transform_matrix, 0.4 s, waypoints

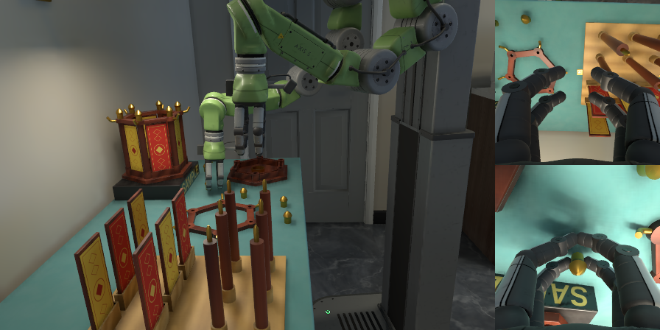R 530 -78 19, 9 3 -100, -12 99 2, 0, tips 18 -5 143, 18 6 143, -18 14 145, -18 -14 145. L 409 314 249, 5 -1 -100, 13 99 -1, 30, tips 18 24 146, 18 -23 147, -18 -23 147, -18 23 147. Base. Camera 422 1071 455, 0 -95 -31, -100 2 -6
right matrix: -0.988 -0.124 0.089 0.530 -0.122 0.992 0.026 -0.078 -0.092 0.015 -0.996 0.019; gripper: 0.000; thumb: 0.018 -0.005 0.143; index: 0.018 0.006 0.143; middle: -0.018 0.014 0.145; ring: -0.018 -0.014 0.145
left matrix: -0.990 0.132 0.055 0.409 0.131 0.991 -0.015 0.314 -0.056 -0.008 -0.998 0.249; gripper: 0.030; thumb: 0.018 0.024 0.146; index: 0.018 -0.023 0.147; middle: -0.018 -0.023 0.147; ring: -0.018 0.023 0.147
base: 0.000 0.000 0.000

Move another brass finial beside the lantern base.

right matrix: -0.988 -0.123 0.089 0.530 -0.121 0.992 0.027 -0.078 -0.092 0.016 -0.996 0.007; thumb: 0.018 -0.007 0.143; index: 0.018 0.006 0.144; middle: -0.018 0.009 0.144; ring: -0.018 -0.009 0.144
left matrix: -0.990 0.132 0.055 0.409 0.131 0.991 -0.015 0.314 -0.056 -0.007 -0.998 0.249; gripper: 0.031; middle: -0.018 -0.024 0.147; ring: -0.018 0.024 0.147
